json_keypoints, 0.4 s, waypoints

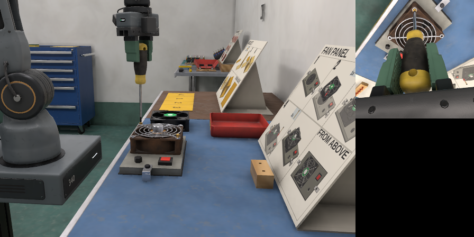R 335 55 233, 1 -1 -100, 58 81 0, 31. Base. Camera 503 -768 288, -8 97 -25, 100 9 1
{"arm": {"points": [333.7, 56.8, 353.0, 320.5, 34.6, 233.0, 350.4, 76.3, 233.0]}, "base": [0.0, 0.0, 0.000]}

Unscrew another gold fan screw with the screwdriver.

{"arm": {"points": [333.5, 56.9, 355.2, 323.2, 38.5, 235.2, 347.5, 72.5, 235.2]}, "base": [0.6, 0.0, 0.000]}
